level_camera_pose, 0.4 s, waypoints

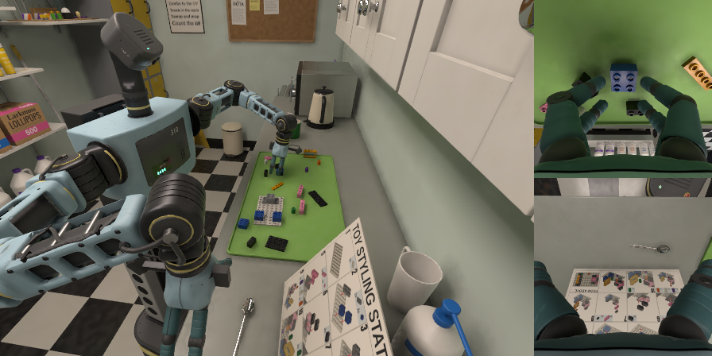R -104 414 224, 0 100 0, 12 0 99, 112, tips 19 -95 113, 19 94 113, -19 94 113, -19 -94 113. L 40 604 991, -18 98 3, -15 0 -99, 43, tips 18 29 131, 19 -30 131, -19 -30 131, -19 29 131. Base. Camera 636, 0 55 83, 100 0 0
R474603306500600500512500599112t500500500i500500500m500500500r500500500 L510651498482598503485500401043t500500500i500500500m500500500r500500500 B500500500

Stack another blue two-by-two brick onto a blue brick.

L510651498483598503486500401030t500488500i500512500m500511500r500488500
